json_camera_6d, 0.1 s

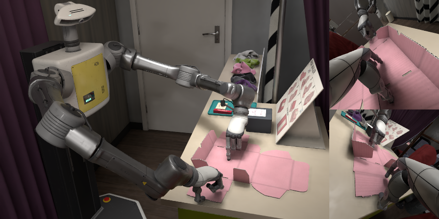R 156 284 1083, 28 80 52, 79 -50 35, 32, tips 14 16 123, 17 83 123, 7 47 80, -11 43 71. L 281 168 1317, 7 91 41, 41 -40 82, 72, tips 9 9 133, 16 -111 134, 7 -47 80, -11 -44 71. Base. Camera 1581, -7 -91 -41
{"right": {"position": [0.156, 0.284, 1.083], "rotation": [-0.548, -0.314, 0.775, 0.788, -0.504, 0.353], "gripper": 0.032, "thumb": [0.014, 0.016, 0.123], "index": [0.017, 0.083, 0.123], "middle": [0.007, 0.047, 0.080], "ring": [-0.011, 0.043, 0.071]}, "left": {"position": [0.281, 0.168, 1.317], "rotation": [-0.907, -0.107, 0.406, 0.414, -0.399, 0.818], "gripper": 0.072, "thumb": [0.009, 0.009, 0.133], "index": [0.016, -0.111, 0.134], "middle": [0.007, -0.047, 0.080], "ring": [-0.011, -0.044, 0.071]}, "base": [0.000, 0.000, 0.000]}

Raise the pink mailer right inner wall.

{"right": {"position": [0.158, 0.278, 1.082], "rotation": [-0.547, -0.318, 0.774, 0.789, -0.505, 0.350], "gripper": 0.017, "thumb": [0.015, 0.020, 0.123], "index": [0.016, 0.083, 0.123], "middle": [0.007, 0.047, 0.081], "ring": [-0.012, 0.043, 0.071]}, "left": {"position": [0.282, 0.182, 1.326], "rotation": [-0.908, -0.118, 0.403, 0.415, -0.394, 0.820], "gripper": 0.056, "thumb": [0.012, -0.009, 0.138], "index": [0.017, -0.096, 0.138], "middle": [0.007, -0.047, 0.079], "ring": [-0.011, -0.044, 0.071]}, "base": [0.000, 0.000, 0.000]}
